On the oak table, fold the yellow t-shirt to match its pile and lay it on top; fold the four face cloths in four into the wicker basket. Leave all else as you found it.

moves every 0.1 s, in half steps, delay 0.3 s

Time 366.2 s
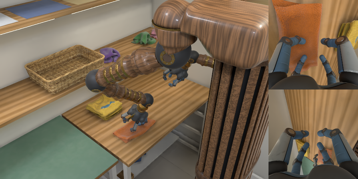C533 R556739645459582540493541409049t500465679i534500679m500534679r465500679e678686570 L487786587466588533406467492080t500549679i549500679m500450679r450500679e450657512

Li502499500
Lt500497500i497499500m501503500r503500500
Lt500491500i491500500m501508500r509500500
L502502496t500488500i488500500m501512500r512500500
L504502494t500488500i488500500m501512500r513500500
L504502494t500488500i488500500m500512500r513500500
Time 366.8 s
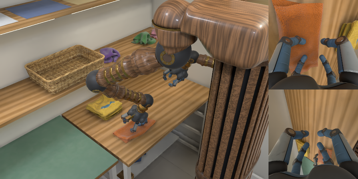C533 R556739645459582540493541409049t500465679i534500679m500534679r465500679e678686570 L487787586466588532406467493076t500548679i547500679m499452679r451500679e450657512

L502502494t500488500i488499500m500512500r513500500
L502502496t500498500i495499500m500505500r505500500
L502500496t500491496i487499494m501513494r513500494
L502500496t500497500i497500500m501503500r503500500
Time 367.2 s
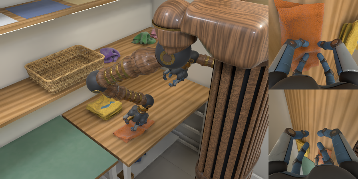C533 R556739645459582540493541409049t500465679i534500679m500534679r465500679e678686570 L488787586466588532406467492047t500532679i533501679m499466679r466500679e451658511

L502502494t500496499i495500498m501505498r506500498
L504500494t500489494i482500491m500518491r518500491
L504500494t500500501i501500501m500499501r500500501
Lt500499500i498500500m500502500r502500500
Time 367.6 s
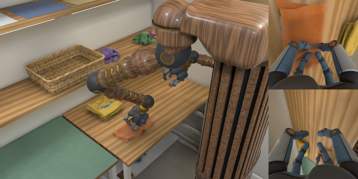C533 R556739645459582540493541409049t500465679i534500679m500534679r465500679e678686570 L488788585466588532406467492031t500525678i524500677m500475677r476500678e451658511

L502502496t500495498i492499496m501507497r506500497
L504502496t500502501i503499502m501497502r497500502
L504500494t500505503i508499504m501494504r492500504
L502500494i511498506m501490506r488500506
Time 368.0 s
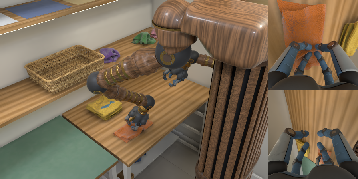C533 R556739645459582540493541409049t500465679i534500679m500534679r465500679e678686570 L489788585466588533406467492023t500522677i520501676m499479676r481500676e451659511

L502502494i509499504m501493504r494500502
Li506499503m501494503
L502502496i505499502
L502502496
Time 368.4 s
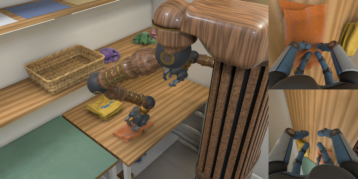C533 R556739645459582540493541409049t500465679i534500679m500534679r465500679e678686570 L489789584466588533406467492029t500524679i524500679m499476679r476500679e452659511

Lm502495502
hold
Lt500502500i507499501m502493501r498500500
L500500498t500508500i513499501m502486501r492500500
L498498498t500513500i521499500m502478500r487500500
L498498498t500517500i527499500m502472500r483500500
L498500500t500517500i531499499m501468499r481500500
L498500500t500513500i529498500m501471500
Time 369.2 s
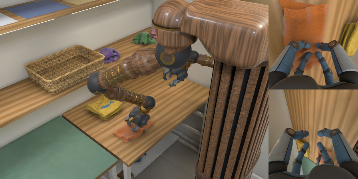C533 R556739645459582540493541409049t500465679i534500679m500534679r465500679e678686570 L489788584466588533406467492035t500528679i528500679m500473679r473500679e452659511

L498502500i525499500m501475500
Li520499502m500480502
L500504498m499483503
L500502498i515501504m498485504
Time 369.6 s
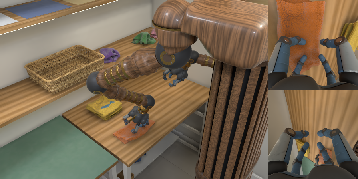C533 R556739645459582540493541409049t500465679i534500679m500534679r465500679e678686570 L489787585466588533406467492079t500548679i550499676m501449676r453500678e451658511

L498504498i514502504m497486504r499500500
L498504500i512503505m497488505
L498504500i510503505m496490505
L496504502i508503504m495491504
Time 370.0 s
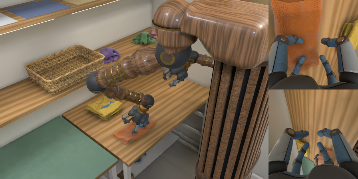C533 R556739645459582540493541409049t500465679i534500679m500534679r465500679e678686570 L488787585467589532406467493087t500551679i556498676m503444676r450500679e451658511

Li507504503m494492503
L494506504i506504503m494493503
L494504504i505505503m494493503
L494504504i505505502m494494502
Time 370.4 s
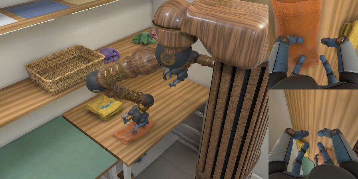C533 R556739645459582540493541409049t500465679i534500679m500534679r465500679e678686570 L488786585467589532406468493087t500551679i557498679m503444679r449500679e450657511

L494504502i505505501m494495502
L496504502i504504501m495495501
L496504502m496496501
Li503503500
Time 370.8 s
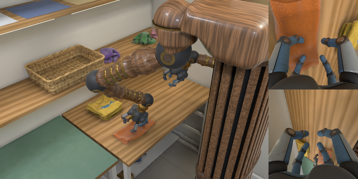C533 R556739645459582540493541409049t500465679i534500679m500534679r465500679e678686570 L488786586467589532406468493086t500551679i555499681m501445680r449500679e450657511

Li503502500m497497500
Li502502500
Lm498498500
L500498498t500497500i497500500m500503500r502500500
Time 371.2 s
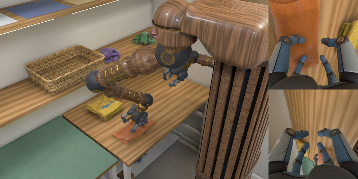C533 R556739645459582540493541409049t500465679i534500679m500534679r465500679e678686570 L487786586467589532406467493085t500551679i553501680m499446680r449500679e450657511

L498482496t500495499i494499499m502506499r504500500
L496464496t500495500i493499499m502507499r504500500
L496452494t500495500i493499499m502507499r504500500
L494448490t500496500i495499500m501505500r504500500e476466498
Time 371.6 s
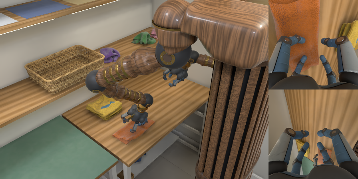C533 R556739645459582540493541409049t500465679i534500679m500534679r465500679e678686570 L487786586467589532406467493082t500549679i552501680m498448680r450500679e450657511

L494452484500498498500t500497500i495499500m500505500r504500500e474466492
L492456480500494496500t500499500i500499500m500501500r501500500e474472484
L490464476500488494500t500495499i493500498m500507498r506500499
L486474470500484492500t500499500i499500500m500501500r501500500
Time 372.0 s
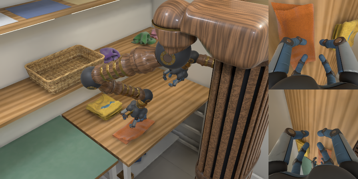C533 R556739645459582540493541409049t500465679i534500679m500534679r465500679e678686570 L486775585466588533406467492068t500543679i544500679m500455679r455500679e445651510

L484486464500480488500t500497499i495500499m500505499r504500499
L484494462500476486500t500502501i502500501m500498501r500500501
L484500460498474484500
L484506460498472482500
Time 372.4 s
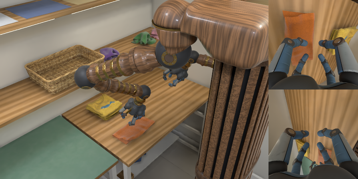C533 R556739645459582540493541409049t500465679i534500679m500534679r465500679e678686570 L483769579469590529405473483061t500540678i540500678m500460678r458500678e440647505

L484510462500472482500
L486510464500472484500
L488508468498476486500
L490508474498480486500
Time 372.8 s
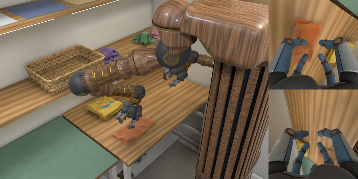C533 R556739645459582540493541409049t500465679i534500679m500534679r465500679e678686570 L480769571475594523408484464064t500542679i541500679m500458679r458500679e436648493

L494506486500488492500
L498502494
hold
hold
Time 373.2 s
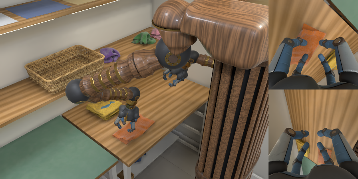C533 R556739645459582540493541409049t500465679i534500679m500534679r465500679e678686570 L477771565482597518415494448064t500542679i542500679m500458679r458500679e434651482

R490502484496504500500t500497500i503500500m500503500r498500500 L492498494500502498500t500496500i497500500m500503500r503500500
R478506470492508500500t500495500i505500500m500505500r495500500 L482496488500504498500t500491500i492500500m500508500r509500500e488478494
R472510462492508500500m500505500 L476496482500506498500t500488500i488500500m500512500r512500500
R470512458492510500500 L474496482500508496500t500496498i495500498m500505498r505500498
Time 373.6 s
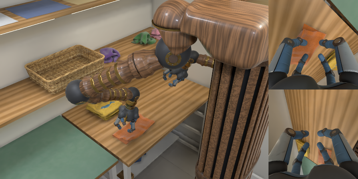C533 R556739645459582540492540409050t500465679i534500679m500534679r465500679e678686570 L477772565482597518415494448064t500542679i542500679m500458679r458500679e434651481

R468512454490512498500 L470494482500510496500t500486494i481500492m500519492r520500491
R466512452488512498500 L470494480498510496500t500498500i496500500m500504500r503500500
R462516450486514500500 L466494476498510496500t500494498i491500497m500509497r509500497
R460516448486516500500 L464494476500510496500t500487493i481500490m500519490r519500490
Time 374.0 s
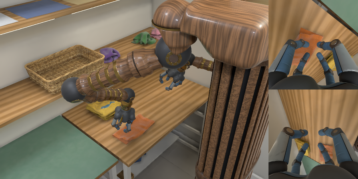C533 R550742636462585537485534407059t500461679i539500679m500539679r460500679e672691568 L472771561485597519412496453044t500531678i532500678m500468678r468500678e431646478

R458516444488516498500 L462492476500510494500t500501501i501500501m500499501r499500501
R456518440488518498500 L460494474498512494500t500496499i494500498m500507498r506500498e486474468
R454520438486518498500 L458494474498512494500t500511506i515500508m500486508r485500508e492488456
R452520438486520498500 L458492474500512494500m500490505e494492450
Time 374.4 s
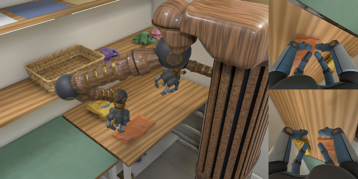C533 R541745625466588532475525406060t500461679i539500679m500540679r460500679e663697565 L464770557490598520408498460014t500518673i515500671m500485671r486500671e428639474

R452522438486522500500 L458492474500512496500e496492452
R452522436486522500500 L458492472500512496500e498494454
R452524436486524498500 L458492474498514494500e498492456
R450524436486524498500 L456494474498514494500e500496460
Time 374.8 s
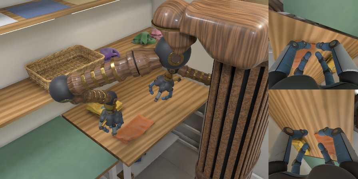C533 R531750612472592528461516409060t500460679i539500679m500540679r460500679e650702561 L455769551496598519405502469034t500528678i527500678m500474678r474500678e425635464

R450524438486524500500 L458494474500512494500e502498462
R450526438486526500500 L458492474500512494500e504500462
R452526440488526498500 L460492476500512496500e504500466
R454526442488526498500 L462492476498512496500e500494480
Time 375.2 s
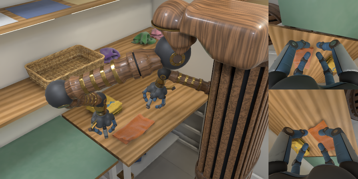C533 R519756597477595523445507417060t500460679i539500679m500540679r460500679e637706557 L445768545502598519403506478038t500529679i529500678m500472679r472500678e425634454

R456526444488528500500 L464492476498512496500
R456528448488528500500 L466492480500510496500e502498484
R456528450488528498500 L468494482500510496500e508512476
R456526450490528498500 L472496480498508496500e506508482
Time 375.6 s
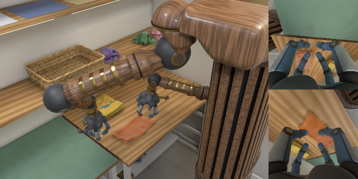C533 R508762584483597519429501430060t500460679i539500679m500540679r460500679e624709554 L436766540508598518401510487038t500529679i529500678m500472679r472500678e425633446

R460526454492528498500 L474494480498508496500e502500492
R462526458492528498500 L474494484500508498500e500496496
R464524458492528498500 L478494488500506498500
R466524460494526498500 L484494490500506498500
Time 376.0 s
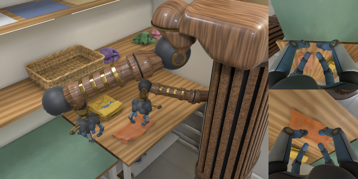C533 R498769573488598514415497448060t500460679i539500679m500540679r460500679e612709551 L429765535512598516401513494038t500529679i529500678m500472679r472500678e426633441

R468522464494526498500 L492496494
R470520466494526498500
R470520468496524498500
R474520470496522498500 L504498500
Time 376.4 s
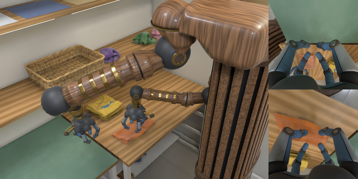C533 R490775564493599512406497467060t500460679i539500679m500540679r460500679e601708548 L424764533515598516401515500038t500529679i529500678m500472679r472500678e426632440

R476518472496520498500
R478516476496520498500
R480514478496518498500
R484510482498514498500
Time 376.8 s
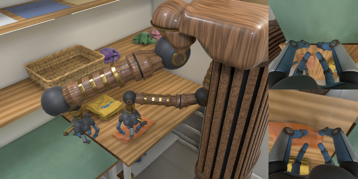C533 R483780557497600509401498486060t500460679i539500679m500540679r460500679e591706545 L424765533515598516401515500038t500529679i529500678m500472679r472500678e426632440

R492504488498508500500
R500500496
R502498500500500500500
hold
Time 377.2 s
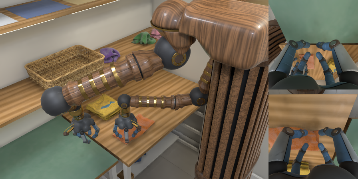C533 R479783552500600508400500498060t500460679i539500679m500540679r460500679e583704543 L424765533515598516401515500038t500529679i529500678m500472679r472500678e426632440

hold
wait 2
R504500502 L504498500
hold
R504498502
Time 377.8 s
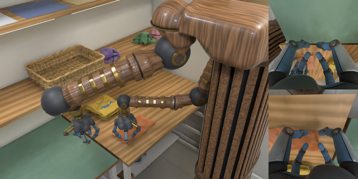C533 R478783552500600507400501498060t500460679i539500679m500540679r460500679e583704543 L424765533515598516401515500038t500529679i529500678m500472679r472500678e426632440

L504498500
hold
hold
R502506500
R502514502
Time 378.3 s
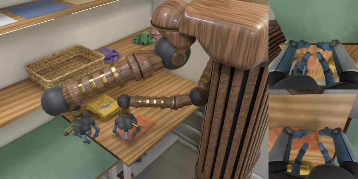C533 R479783552500600507400500498060t500460679i539500679m500540679r460500679e583704543 L424765533515598516401515500038t500529679i529500678m500472679r472500678e426632440

R504518502498500500500
R502520502
R502522502
R504522502498500502500
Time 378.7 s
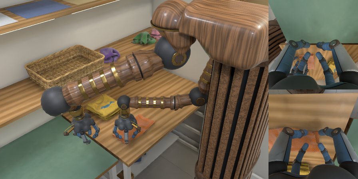C533 R479785553501600507400501498060t500460679i539500679m500540679r460500679e583704543 L424765533515598516401515500038t500529679i529500678m500472679r472500678e426632440

R502520502
R502516502
R502506500
R504504500i501501500r500501501
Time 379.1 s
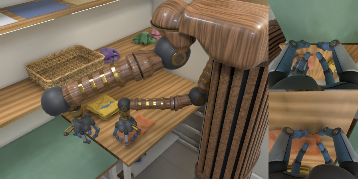C533 R479790553500600506400500498060t500460679i539500679m500540679r460500679e582704543 L424765533515598516401515500038t500529679i529500678m500472679r472500678e426632440

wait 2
Rt500505500i496501500m500496500r504501500
hold
Rt500505500i495500500r504501500
Rt500505500i495500500m500496500r504501500
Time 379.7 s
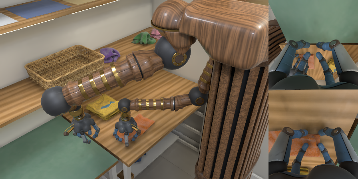C533 R479791553500600506400500498059t500460679i539499679m500539678r461499678e582704543 L424765533515598516401515500038t500529679i529500678m500472679r472500678e426632440

Rt500505500i496500500m500496500r504501500
Rt500505500i495500500
Rt500505500i495500500m500496500r504500500
Rt500505500i495500500m500496501
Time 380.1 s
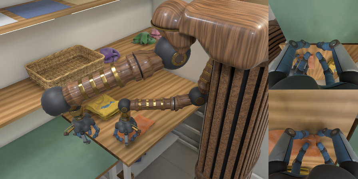C533 R478791553500600506400500498049t500466679i534500679m500535678r464500678e582704543 L424765533515598516401515500038t500529679i529500678m500472679r472500678e426632440

Rt500506499i495500500r499500500
Rt500506499i495500500m500495500r499500500
Rt500506500i495500500m500494500
Ri495500500
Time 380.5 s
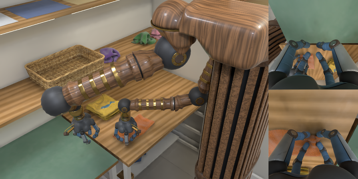C533 R478791553500600506400500498039t500472679i529500679m500531679r466500679e582704543 L424765533515598516401515500038t500529679i529500678m500472679r472500678e426632440

Rt500505500i495500500m500495500
Rt500506500i495500500m500494500
Rt500506500i495500500
Rt500506500i494500500m500494500
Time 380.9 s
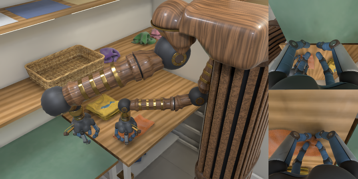C533 R478791553499600506400499498028t500479679i523500679m500526679r465499678e582704543 L424765533515598516401515500038t500529679i529500678m500472679r472500678e426632440

Rt500507499i494500499m500494499r499501500
Rt500507499i493500499m500494499
Rt500507499i493500499m500494499
Rt500507499i493500499m500494500r499500501
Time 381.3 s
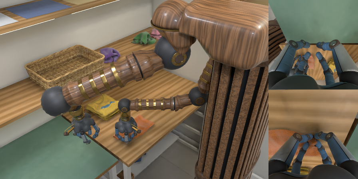C533 R478791553499600506400499498017t500484680i519500680m500521679r465500678e582704543 L424765533515598516401515500038t500529679i529500678m500472679r472500678e426632440

Rt500508495i489500494m501491495r508500497
Rt500521486i471500481m501473483r526500488
Rt500532477i457499466m501459469r541500477
Rt500534475i455499462m501456465r540500475
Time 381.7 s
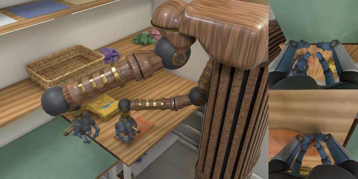C533 R478791553499600506400500498009t500489681i515500681m499517680r464500678e582704543 L424765533515598516401515500038t500529679i529500678m500472679r472500678e426632440

Rt500532477m502458466r531499480
Rt500531477i456498463
hold
Rr529499480
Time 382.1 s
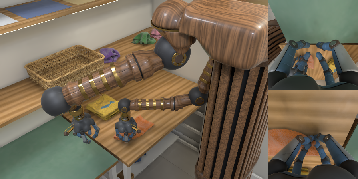C533 R478791553500600506400500498002t500493678i512502679m498515678r478501673e582704543 L424765533515598516401515500038t500529679i529500678m500472679r472500678e426632440

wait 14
R504498500502500504500
R504494500506500510500
R506490498510500514500
R506488498510500516500
R504486498512500516500
R504486496514498518500
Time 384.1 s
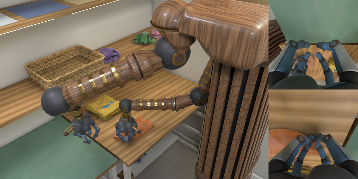C533 R478791553496600508400496498002t500493678i512502679m498515678r478501673e585705543 L424765533515598516401515500038t500529679i529500678m500472679r472500678e426632440

R504488496516498520500
R504488498516500522500
R504490496518500522500
R506494498518500522500
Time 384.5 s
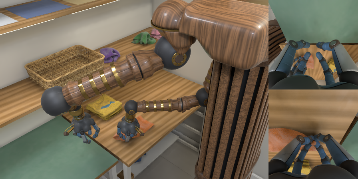C533 R479788553484597517401484497002t500493678i512502679m498515678r479501673e594707544 L424765533515598516401515500038t500529679i529500678m500472679r472500678e426632440

R504494496518500522500
R504496496520500520500
R504498498520500518500
R504498496518500518500
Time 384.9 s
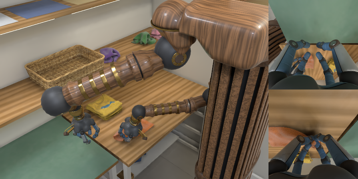C533 R478786553469591529405470494002t500493678i512502679m498515678r479502673e603708546 L424765533515598516401515500038t500529679i529500678m500472679r472500678e426632440

R504498496516500518500
R504498496516500516500
R504498498514500512500
R504500498510500510500
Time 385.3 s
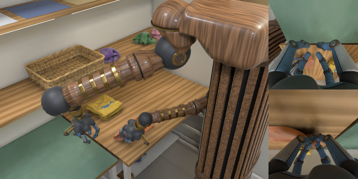C533 R478785553457581541410458489002t500493678i512502679m498515678r479502673e608709547 L424765533515598516401515500038t500529679i529500678m500472679r472500678e426632440

R504500500506500506500
R502500500
hold
hold
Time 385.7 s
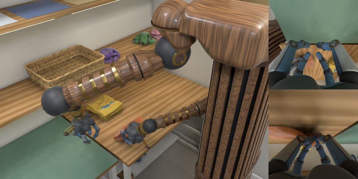C533 R478785552450572548414451485002t500493678i512502679m498515678r479502673e611709547 L424765533515598516401515500038t500529679i529500678m500472679r472500678e426632440

hold
L514502510496500500500
L524508520492500500500
L530512530492502500500
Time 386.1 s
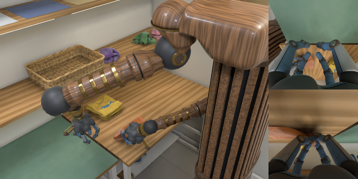C533 R478785552449571549415450484002t500493678i512502679m498515678r479502673e610709547 L424765533515598516401515500038t500529679i529500678m500472679r472500678e426632440

L534514534492502500500
L540518536490500498500e498514564
L544518538488500498500
L546518542486502500500
